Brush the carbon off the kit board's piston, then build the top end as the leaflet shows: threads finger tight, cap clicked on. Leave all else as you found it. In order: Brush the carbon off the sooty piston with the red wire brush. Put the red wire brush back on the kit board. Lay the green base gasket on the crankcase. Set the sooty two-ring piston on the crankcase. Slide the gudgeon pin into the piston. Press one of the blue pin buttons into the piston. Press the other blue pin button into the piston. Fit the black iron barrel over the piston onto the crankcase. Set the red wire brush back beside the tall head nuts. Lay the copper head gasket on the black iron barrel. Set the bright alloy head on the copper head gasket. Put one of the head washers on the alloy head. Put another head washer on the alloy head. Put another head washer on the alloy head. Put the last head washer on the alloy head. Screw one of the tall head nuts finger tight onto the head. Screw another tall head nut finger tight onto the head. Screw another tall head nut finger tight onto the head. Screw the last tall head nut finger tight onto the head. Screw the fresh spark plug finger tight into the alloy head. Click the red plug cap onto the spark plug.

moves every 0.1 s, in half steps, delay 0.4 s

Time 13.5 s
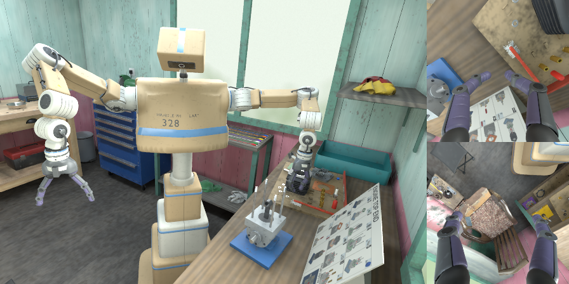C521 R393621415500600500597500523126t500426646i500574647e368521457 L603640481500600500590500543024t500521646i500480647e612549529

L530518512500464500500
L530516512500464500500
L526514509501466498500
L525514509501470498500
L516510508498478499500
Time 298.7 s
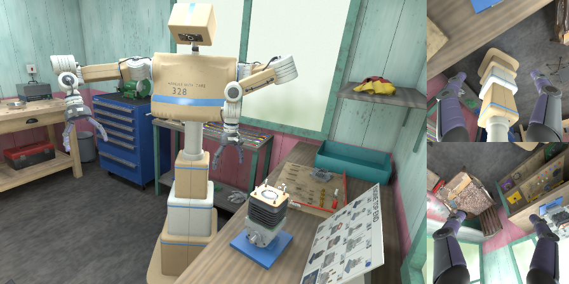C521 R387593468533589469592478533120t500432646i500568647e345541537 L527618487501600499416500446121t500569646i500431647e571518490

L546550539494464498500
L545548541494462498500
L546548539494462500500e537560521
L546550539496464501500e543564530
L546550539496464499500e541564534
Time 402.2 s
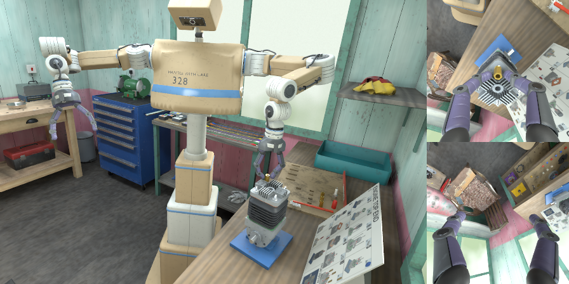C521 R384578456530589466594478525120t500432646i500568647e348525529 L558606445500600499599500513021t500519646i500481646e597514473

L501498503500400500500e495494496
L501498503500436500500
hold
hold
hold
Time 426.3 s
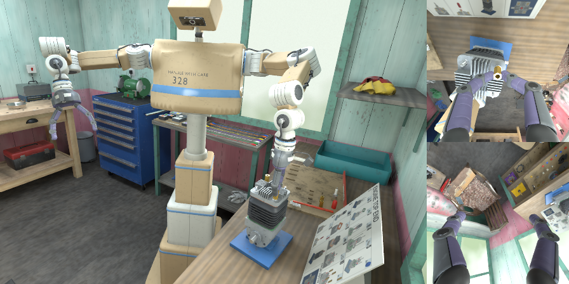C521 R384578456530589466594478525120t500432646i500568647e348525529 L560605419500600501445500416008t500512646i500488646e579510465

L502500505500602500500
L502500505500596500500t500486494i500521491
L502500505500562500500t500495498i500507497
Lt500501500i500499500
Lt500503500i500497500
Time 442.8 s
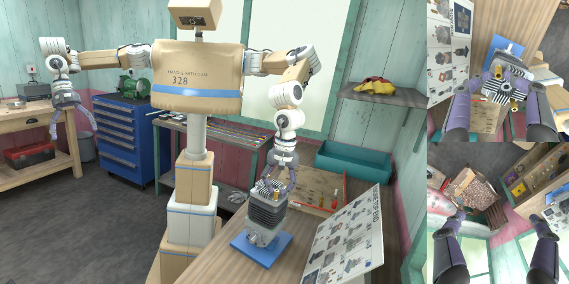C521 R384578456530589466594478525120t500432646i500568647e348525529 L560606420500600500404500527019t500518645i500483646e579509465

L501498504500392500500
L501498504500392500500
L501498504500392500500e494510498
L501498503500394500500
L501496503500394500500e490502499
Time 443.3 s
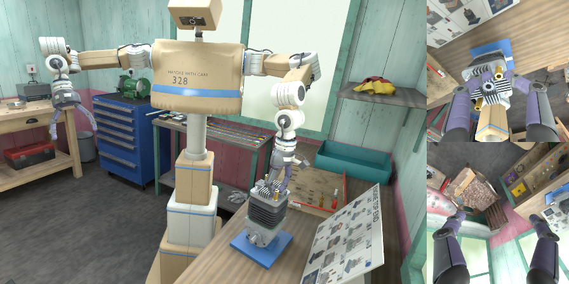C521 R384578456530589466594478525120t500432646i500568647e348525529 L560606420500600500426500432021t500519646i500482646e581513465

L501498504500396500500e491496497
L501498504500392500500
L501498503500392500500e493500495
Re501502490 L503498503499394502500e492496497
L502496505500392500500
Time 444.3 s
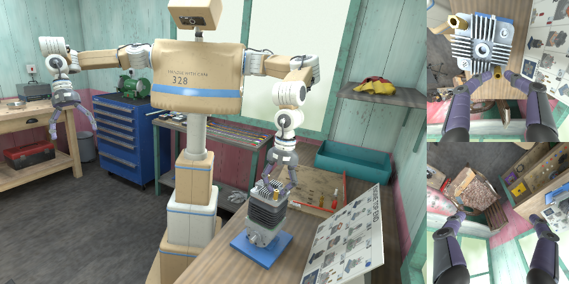C521 R384578456530589466594478525120t500432646i500568647e348525529 L560606420500600500593500463021t500519646i500482646e581516465

L503498503500392500500e491498497
L502496505500394500500e492500499
L501496503499394502500
L501498503499392502500e494504498
L503498503500392500500e491500497
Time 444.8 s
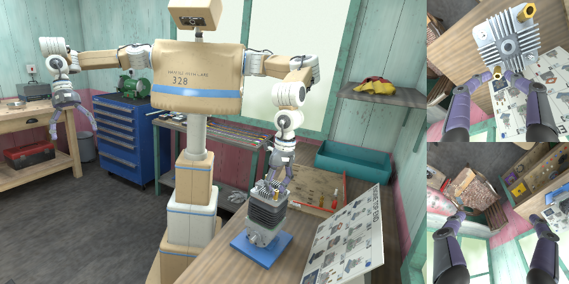C521 R384578456530589466594478525120t500432646i500568647e348525529 L560606420500600500581500559021t500519646i500482646e581516465

L502498505500400500500e492500497
L502498505500436500500
hold
hold
hold
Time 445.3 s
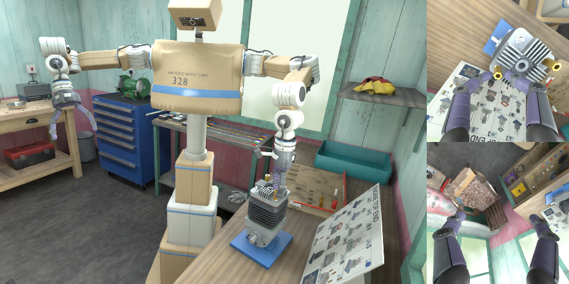C521 R384578456530589466594478525120t500432646i500568647e348526529 L560606419500600500495500600021t500519646i500482646e581516465

L501496503499498502500
L499496502499496502500t500496500i500504500
L501498503500496500500
Lt500496500
Lt500496500i500504500
Lt500496500i500504500
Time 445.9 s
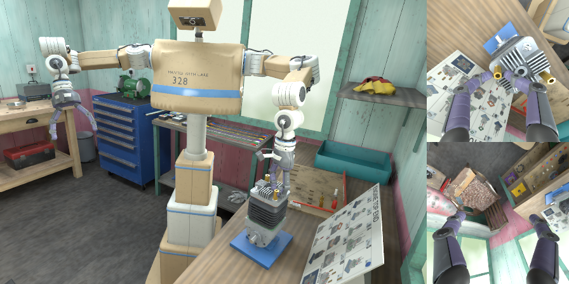C521 R384578456530589466594478525120t500432646i500568647e348525529 L560606419500600500476500597021t500519646i500482646e581516465

Lt500501500i500504500
Lt500497499i500504499
Lt500489495i500515493
Lt500482492i500523488
Lt500480491i500526486
L501496503500508500500t500481491
L501496503500544500500
L501496503500582500500i500526486
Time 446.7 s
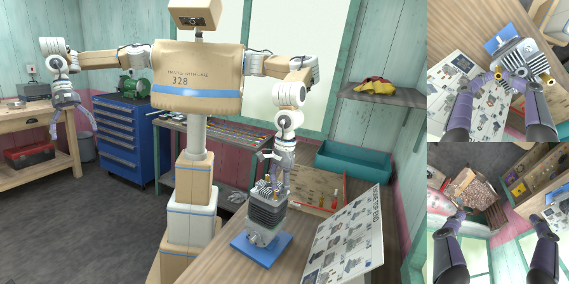C521 R384578456530589466594478525120t500432646i500568647e348525529 L560606419500600500474500597009t500514646i500488646e581516465

L501496503500600500500e489480494
L501496503500604500500
L501496503500606500500
L501496504500604500500
L501496504499600502500
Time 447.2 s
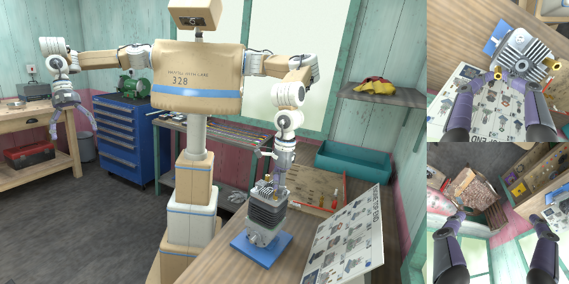C521 R384578456530589466594478525120t500432646i500568647e348525529 L560606419500600500515500599008t500513645i500488646e580515465

L502496505499602502500e498500499
L502496505498604499500e498508499
L501498504498604499500
L501498504500604500500e491506497
L502496505500604500500
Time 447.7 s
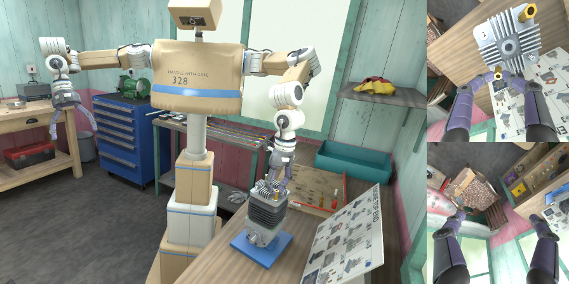C521 R384578456530589466594478525120t500432646i500568647e348525529 L560606419499600500590501543008t500513645i500488646e579510465

L503496503500604500500e491500497
L503496503501604498500e491504495
L502496505498602499500
L502498505498602499500e496500499
L503498503500606500500e491508497
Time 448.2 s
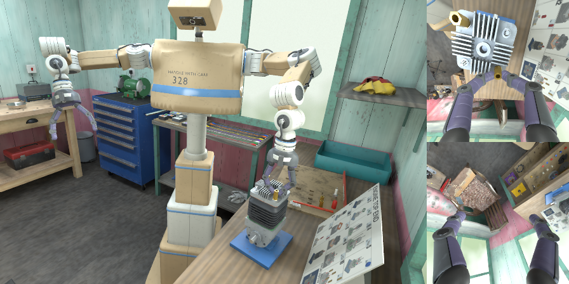C521 R384578456530589466594478525120t500432646i500568647e348525529 L560606419499600500586501448008t500513645i500488646e580510465

L503496503500604500500
L503496503500602500500e491500497
L503496503498606499500e496508499
L503498503498604499500
L503498503500604500500e491502497
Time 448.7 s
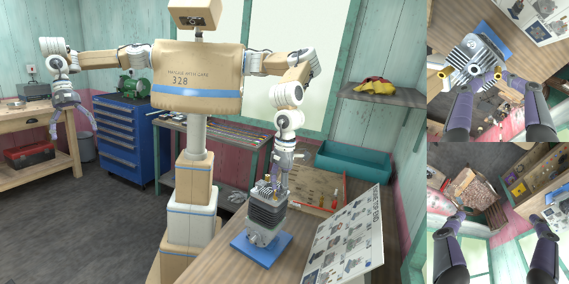C521 R384578456530589466594478525120t500432646i500568647e348525529 L560606420499600500506501400008t500513645i500488646e579511465

L503496503500602500500e492506497
L503498503500606500500e492506497
L503498503500606500500
L503496503500598500500e492502497
L502498507500562500500
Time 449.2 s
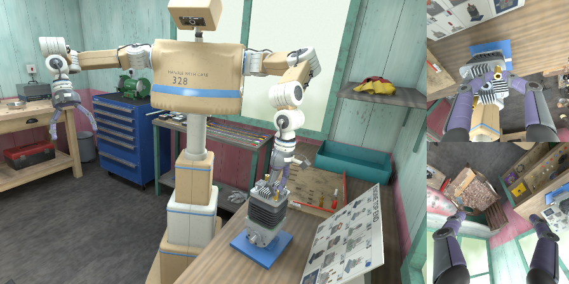C521 R384578456530589466594478525120t500432646i500568647e348525529 L560606420500600500421500439008t500513645i500488646e579510465

L502498511500522500500
hold
hold
L504498512502500501500t500486494i500519491
Lt500495498i500507497
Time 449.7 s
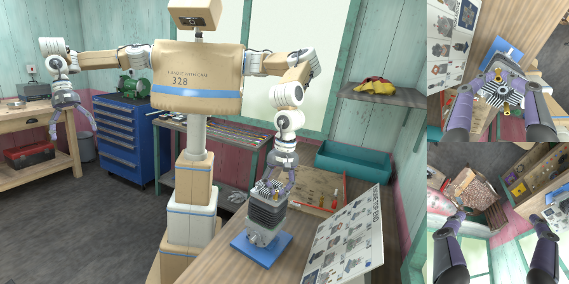C521 R384578456530589466594478525120t500432646i500568647e348526529 L560606418500600500401500510006t500512645i500490645e579511465

Lt500501500i500499500
Lt500503500i500497500
Lt500504500i500496500
Lt500505499i500494500
Lt500505500i500494501
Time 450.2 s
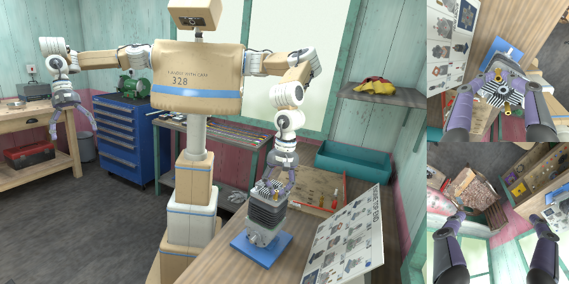C521 R384578456530589466594478525120t500432646i500568647e348525530 L560606418500600499401500512008t500514646i500489646e580510465

Lt500502500i500496501
L501494503
L501474504
L506454506500498500500t500502500i500498500
L526460511500488500500
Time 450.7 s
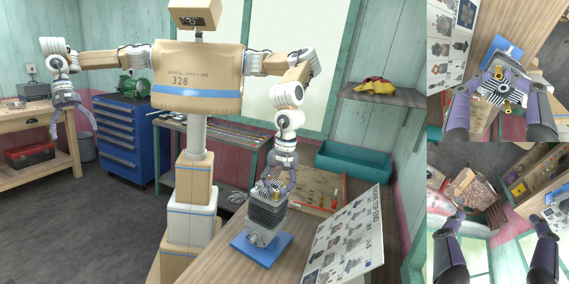C521 R384578456530589466594478525120t500432646i500568647e348526529 L560606420500600500401500511022t500520646i500482646e580511465

L550476515500474500500i500498500
L567486519500466500500
L575494522500464500500
L572500523502464501500
L572500525500462500500
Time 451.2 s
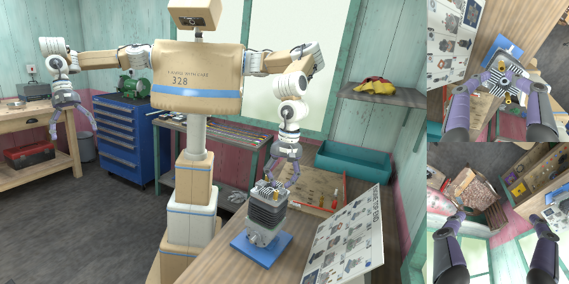C521 R384578456530589466594478525120t500432646i500568647e348525529 L563599420500600500400500505026t500522646i500479647e582506466

L571508527500462500500
L568516530500464500500
L569526533501462498500
L566532536500464500500
L563534537500464500500
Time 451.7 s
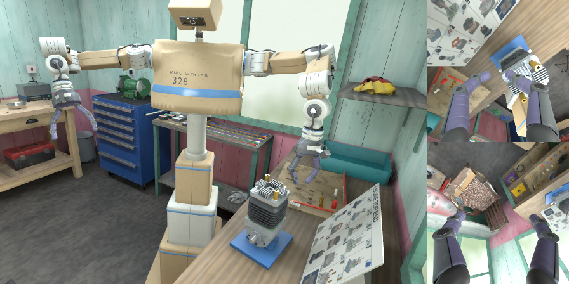C521 R384578456530589466594478525120t500432646i500568647e348526529 L583598426499600500404499470027t500522646i500479647e596507473

L562534541500462500500
L559534544500462500500
L556534545500464500500
L556534547501464498500
L555534549501462498500
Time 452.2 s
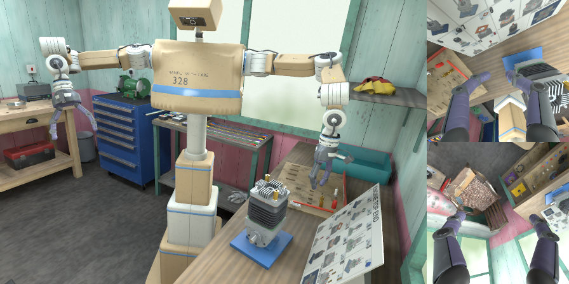C521 R384578456530589466594478525120t500432646i500568647e348526529 L601607435499600500421500439027t500522646i500479647e608512482

L550534551498462499500
L547534553498464499500
L546534556500464500500
L541534557500462500500
L540534556500462500500
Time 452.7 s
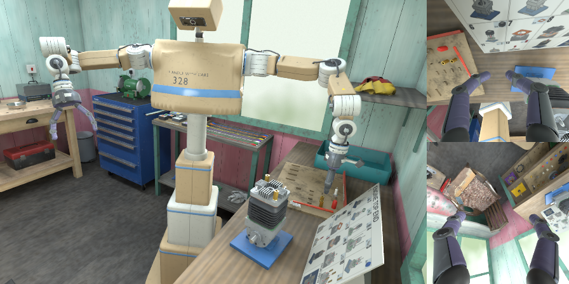C521 R384578456530589466594478525120t500432646i500568647e348526529 L617617447500600501447500415027t500522646i500479647e616518492

L537532558500464500500
L536532559498464499500
L532534560498464499500
L529534561500462500500
L526534564500462500500
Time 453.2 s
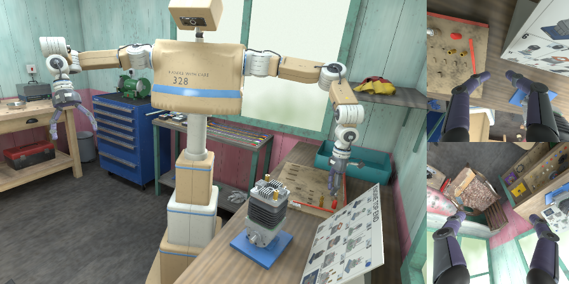C521 R384578456530589466594478525120t500432646i500568647e348526529 L629627462500600501480500402027t500522646i500479647e623522503

L524534564500462500500
L522534563500462500500
L522532565500464500500
L517534565498464499500
L513532560498466499500
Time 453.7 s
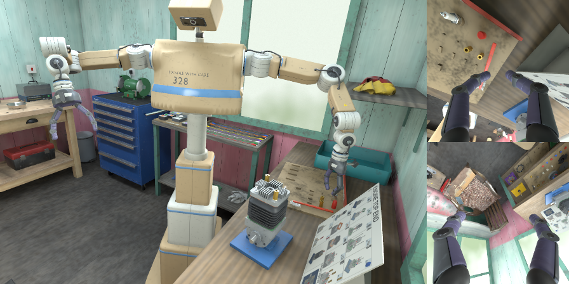C521 R384578456530589466594478525120t500432646i500568647e348526529 L637638478500600500516500401027t500522646i500479647e626525512

L509528552500470500500
L505524540500478500500
L504522525500486500500
L502512511
hold
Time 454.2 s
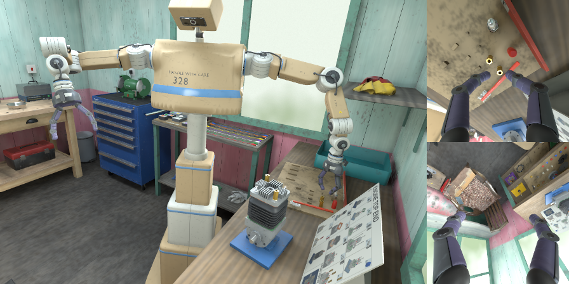C521 R384578456530589466594478525120t500432646i500568647e348526529 L643647495500600500548500412027t500522646i500479647e627527516

hold
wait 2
L497498501
L496496501
hold
hold
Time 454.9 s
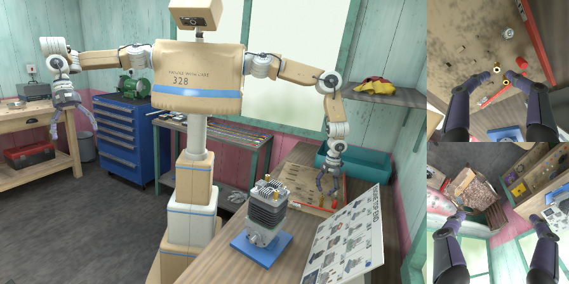C521 R384578456530589466594478525120t500432646i500568647e348526529 L643651499500600501556501417027t500522646i500479647e626530516

L499498502
hold
L499508504498500499500
L496528505
L497536503
L497532503
L499520502
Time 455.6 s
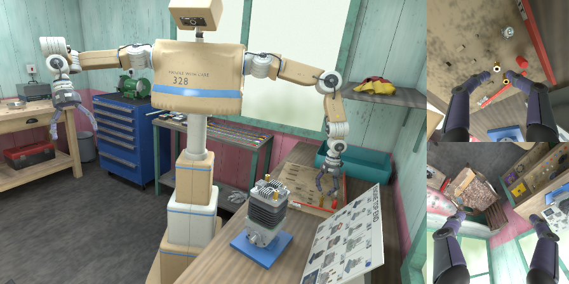C521 R384578456530589466594478525120t500432646i500568647e348526529 L643651499500600501556501417027t500522646i500479647e626530516

L499506502
hold
hold
hold
Lt500495500i500505500
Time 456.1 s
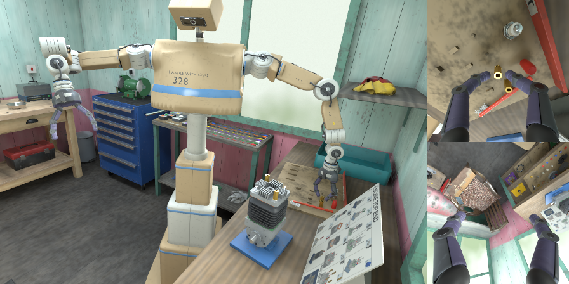C521 R384578456530589466594478525120t500432646i500568647e348526529 L643659499500600500556500417027t500522646i500479647e624537512

hold
Li500505500
Lt500495500i500505500
L499498502t500496500i500505500
Lt500496500i500505500
Lt500495500i500506500
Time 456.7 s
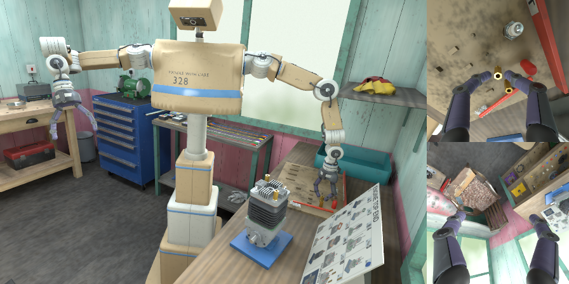C521 R384578456530589466594478525120t500432646i500568647e348526529 L643659499500600500556500417021t500519646i500481647e624537512

Lt500497499i500505498
Lt500493497i500512495
Lt500488494i500519490
L499494502
L499486502t500487494i500519491
L499478502
L499472504
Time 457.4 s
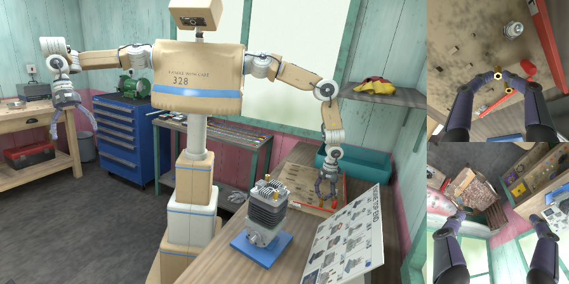C521 R384578456530589466594478525120t500432646i500568647e348526529 L643659499500600500556500417009t500514646i500487647e624537512

L499470502
L499470502
L499476502
hold
hold
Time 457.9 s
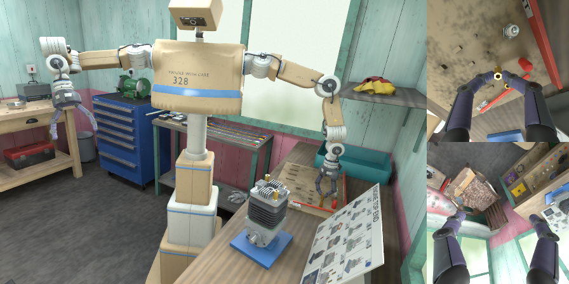C521 R384578456530589466594478525120t500432646i500568647e348526529 L643656499500600500556500417008t500513646i500488646e625533514

L499496502
hold
L499486497500498500500
L497466490500494500500
L493452476500484500500
L489454460500474500500
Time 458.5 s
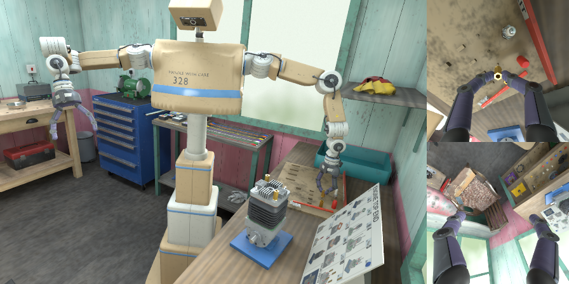C521 R384578456530589466594478525120t500432646i500568647e348526529 L643651499500600500556500417008t500513646i500488646e627530517

L486458444500466500500
L484460437500462500500
L482458436500462500500
L479458440500462500500
L475456438500462500500
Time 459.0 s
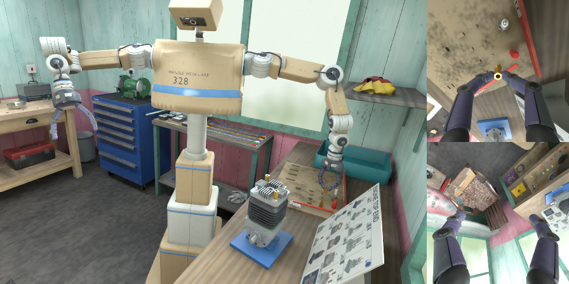C521 R384578457530589466594478525120t500432646i500568647e348526529 L641642492500600500567500426008t500513646i500488646e628525519

L472458441500462500500
L469458443500462500500
L465458443500462500500
L460458444500462500500
L459460447500464500500
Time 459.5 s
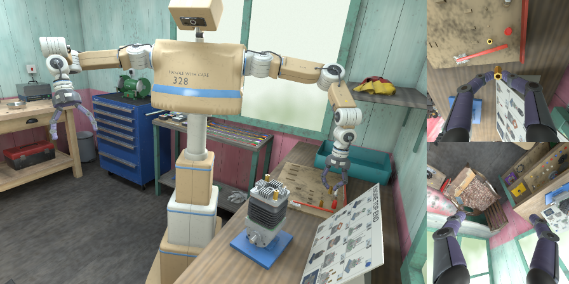C521 R384578456530589466594478525120t500432646i500568647e348526529 L636632474500600499589499455008t500513646i500488646e627524515

L455458448499462502500
L454458450499462502500
L453458452500462500500
L449458452500462500500
L445458457500462500500e474488453
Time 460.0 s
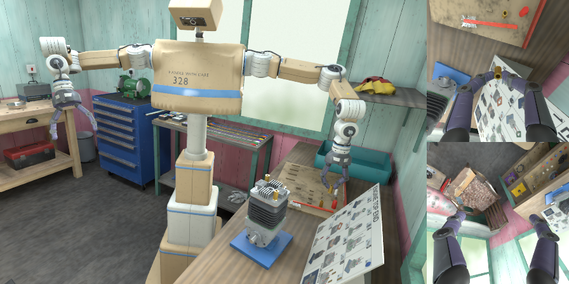C521 R384578456530589466594478525120t500432646i500568647e348526529 L625621459500600499599500489008t500513646i500488646e624523506

L444458461500462500500e473480457
L439456462500462500500e469478455
L439458468499462502500e472474454
Re500494500 L436458471499462502500e466468458
L435458473500462500500e464468458
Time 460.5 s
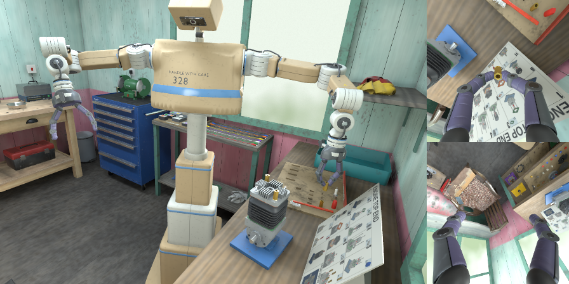C521 R384578456530589466594478525120t500432646i500568647e348525529 L613611446500600499598500522008t500513646i500488646e619522496

L436460477500462500500e463468461
L435460479499462502500e458466462
L433466481499462502500e458468464
L431476484500460500500e452474462
L432488489500460500500e454476467
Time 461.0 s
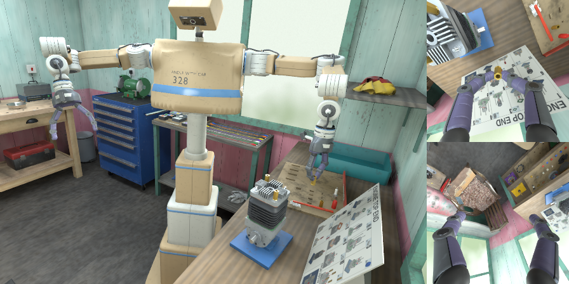C521 R384578456530589466594478525120t500432646i500568647e348525529 L594599436501600499581500558008t500513646i500488646e611514485

L431494493499462502500e454482469
L432496495499462502500e457490472
L432498500499462502500e456492474
L431498503499462502500e457492477
L432498506499462502500
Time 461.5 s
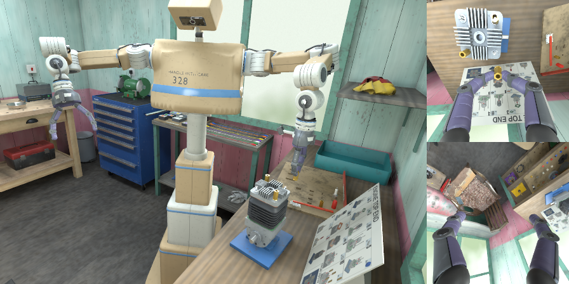C521 R384578456530589466594478525120t500432646i500568647e348525529 L576593431501600499555500583008t500513646i500488646e600506476

L434500507499464502500
L440506507500466500500
L455514507500474500500
L475522506499486502500
L492522504499494502500
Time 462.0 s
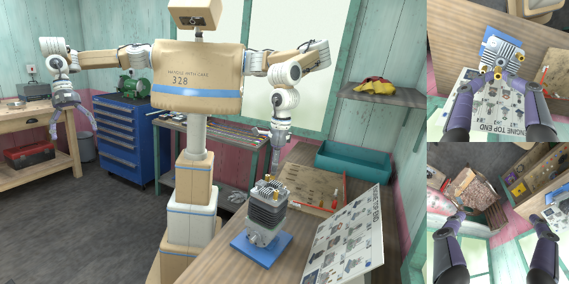C521 R384578456530589466594478525120t500432646i500568647e348525529 L556593430500600499522501597008t500513645i500488646e589503470

L501514503
L503504503
L501502503
L501500503
hold
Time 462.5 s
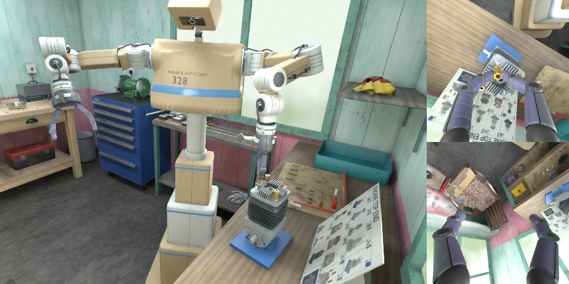C521 R384578456530589466594478525120t500432646i500568647e348525529 L548598431501600500506500600008t500513646i500488646e583508466

hold
hold
hold
L505498504
L507498505
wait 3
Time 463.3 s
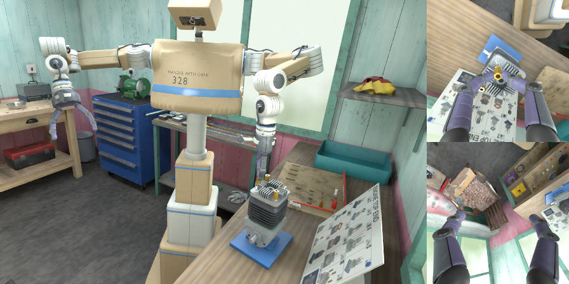C521 R384578456530589466594478525120t500432646i500568647e348525529 L548599431500600499506501600008t500513645i500488646e582508466

L495508502
L489516502
L493510502
L499502502
hold
hold
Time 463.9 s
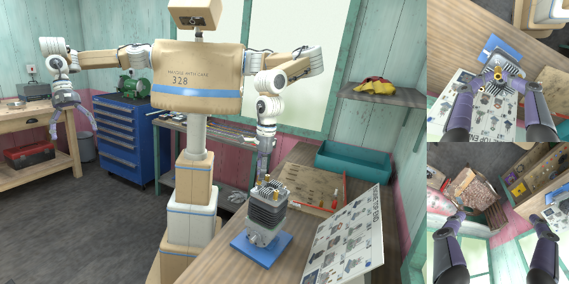C521 R384578456530589466594478525120t500432646i500568647e348525529 L547600431500600499506501600008t500513645i500488646e582509466

L503500503
L503504503
L503506503
L503506503
hold
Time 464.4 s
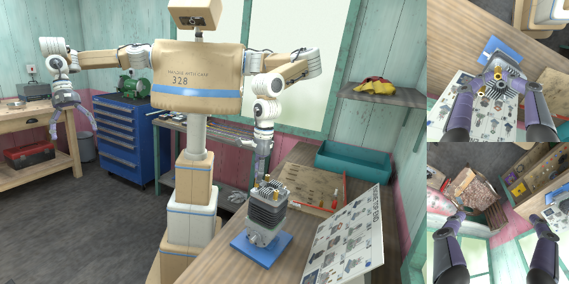C521 R384578456530589466594478525120t500432646i500568647e348525529 L546602431500600499506501600008t500513646i500488646e581510466

hold
hold
L501502503t500482492i500525488
L501506503501498503500t500481491i500526487
L502508501i500527486
